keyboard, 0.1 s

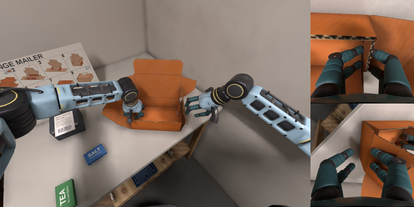R 165 464 378, -43 86 27, -90 -43 -5, 34, tips 18 -25 131, 19 25 131, -19 25 131, -19 -25 131. L -100 539 414, 1 97 24, -100 0 3, 0, tips 18 11 128, 19 -3 127, -19 -6 126, -19 7 127. Base. Head -6 48. Camera 567, 0 74 67, 100 0 0

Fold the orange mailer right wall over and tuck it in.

-
